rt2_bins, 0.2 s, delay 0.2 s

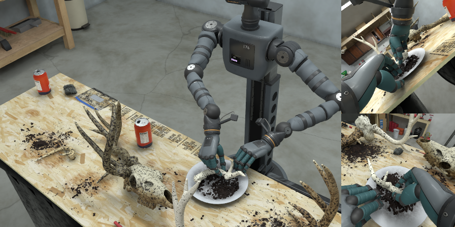R 582 207 878, 3 46 -89, 99 10 9, 6, tips 16 32 124, 16 61 125, 7 45 63, -10 42 56, -22 42 51. L 514 241 859, 55 -20 -81, -76 28 -59, 19, tips 15 -30 124, 20 -63 125, 4 -64 125, -12 -64 122, -28 -66 110. Camera 1544 850 2036, -59 -53 -61, -63 78 -7

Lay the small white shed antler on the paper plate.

0 128 128 128 128 128 128 255 128 128 128 128 128 128 128 128 128 128 128 128 128 128 128 128 128 128 128 128 128 203 128 128 128 128 128 128 128 128 128 128 128 128 128 128 128
